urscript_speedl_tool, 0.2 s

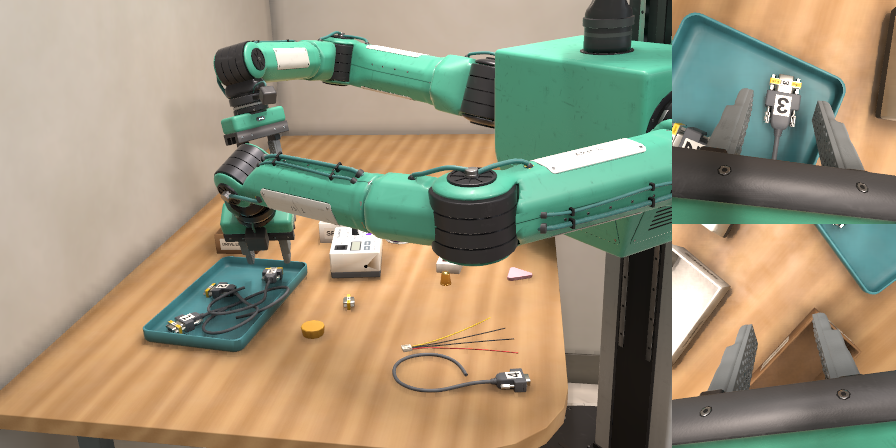R -153 415 1351, 16 97 -20, -76 -1 -65, 47. L -147 502 1192, 3 84 54, 100 1 -7, 50. Base. Camera 557, -2 36 93, 100 7 0

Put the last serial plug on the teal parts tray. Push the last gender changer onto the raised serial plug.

speedl(in_tool([0.042, 0.014, 0.013, 0.01, -0.01, -0.13]), a=5) # right
rq_move(146) # right
speedl(in_tool([0.028, 0.095, -0.197, -0.19, -0.03, 0.32]), a=5) # left
rq_move(139) # left
set_base([0.000, 0.000, 0.00])
